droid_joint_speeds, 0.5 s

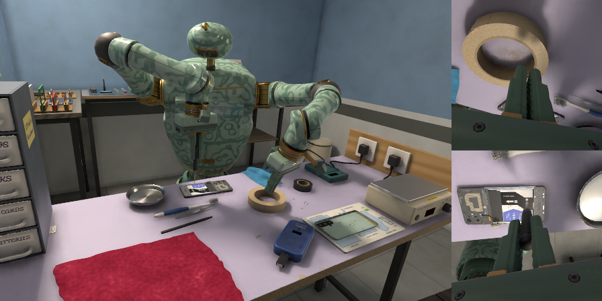R joints 142 15 -116 95 -85 88 -166, 534 -48 133, 1 -1 -100, 49 -87 1, 11. L joints 122 28 -111 69 -85 100 44, 617 162 69, -24 -25 -94, 66 -75 3, 3. Torso joints 139. Base. Camera 1282 -34 419, -94 9 -34, 8 100 5

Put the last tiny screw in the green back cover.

[0.00, 0.00, 0.00, 0.00, 0.00, 0.00, 0.00, 1.00, 0.14, 0.32, -0.18, 0.06, -0.35, -0.17, -0.17, 0.95, 0.000, 0.000, 0.000, 0.000]
